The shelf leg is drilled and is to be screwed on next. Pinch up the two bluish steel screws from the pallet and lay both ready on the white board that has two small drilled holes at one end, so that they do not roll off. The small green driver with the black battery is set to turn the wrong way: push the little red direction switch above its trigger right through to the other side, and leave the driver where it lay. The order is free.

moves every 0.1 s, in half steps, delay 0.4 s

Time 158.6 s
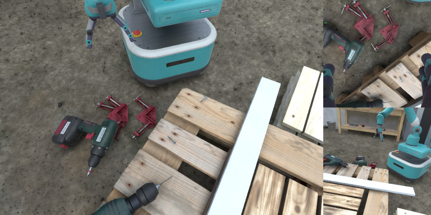C556 R457576367500600500595500530106t500437622i510562623m490562623e483479412

hold
R496506496498504500500
R489516493498512502500
R481528488496520502500
R472540483492526503500
R464552477492528503500
R455562472492530503500
R449572469492530503500
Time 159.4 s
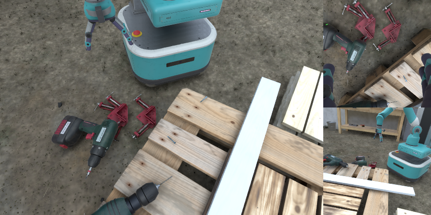C556 R456578366499600499597501524106t500437622i510562623m490562623e482480411

R446578465492528505500
R444580463492528505500
R442580463490530503500
R443580465490530503500
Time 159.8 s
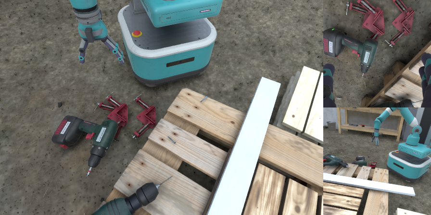C556 R448589361497600494600503505106t500437622i510562623m490562623e476487405

R443580465490530503500
R445578465490528503500
R449574467490528503500
R455564470490528503500
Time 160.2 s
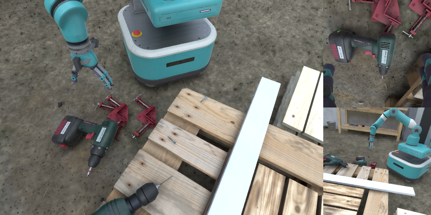C556 R434608352493599490598505479106t500437622i510562623m490562623e466503397

R461554473488530501500
R470542481490526501500
R479530486492520501500
R487518491494514501500
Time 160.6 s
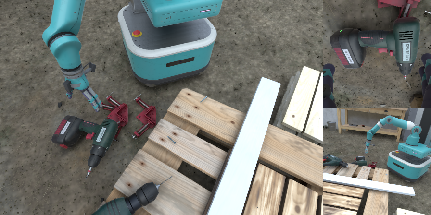C556 R423625345489598486591504458106t500437622i510562623m490562623e460524392

hold
R498500498
hold
hold
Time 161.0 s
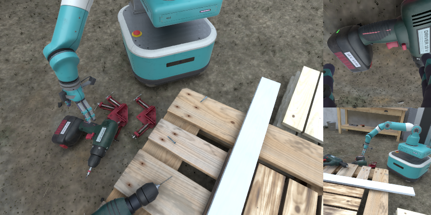C556 R417633341486597482583501444106t500437622i510562623m490562623e457538392

R500506500
R500520500e500518500
R500534500e500532500
R500538500e500536500
R500528500e500526498
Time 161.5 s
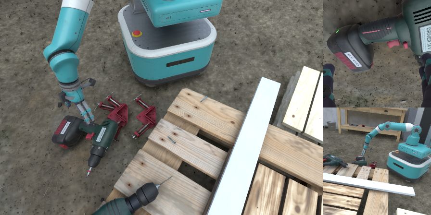C556 R416634341485597481581501441106t500437622i510562623m490562623e457539392

R500514500
hold
hold
hold
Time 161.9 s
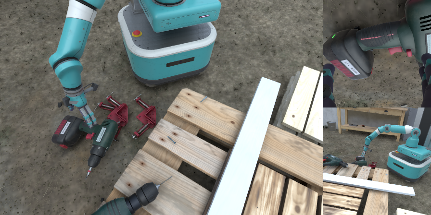C556 R416640341485597481581501441106t500437622i510562623m490562623e457545392

hold
R493504495496500500500
R487510487490500501500
R480516480488498501500
R474520476486498501500
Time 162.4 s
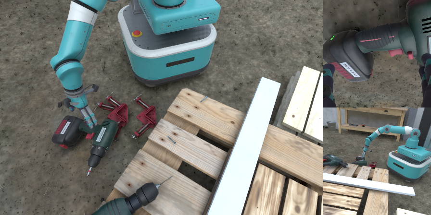C556 R416642341485597481581501441106t500437622i510562623m490562623e457547392

R478524480484498499500
R484526483484498499500
R491524491490500501500
R498518498494500501500
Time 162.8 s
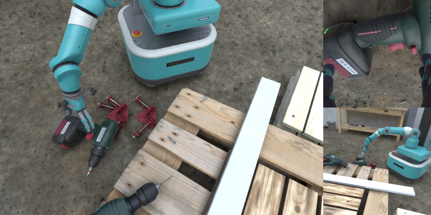C556 R414644338485596476581498442106t500437622i510562623m490562623e456552393

R502514500
R502512500
R502510500502500502500
R502510502503500506500
